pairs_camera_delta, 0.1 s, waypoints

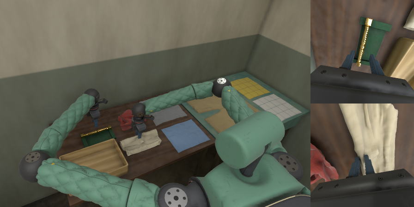R -107 206 1412, -5 81 59, 48 54 -69, 15. L -378 121 1369, -8 79 61, 48 57 -67, 44. Camera 1073, 7 -78 -62

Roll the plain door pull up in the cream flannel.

R: position x=-2 y=+2 z=+6 rotation rx=-8.4 ry=+2.4 rz=-4.1 grip=-2 | L: position x=+0 y=+0 z=+1 rotation rx=-0.1 ry=+0.2 rz=-0.4
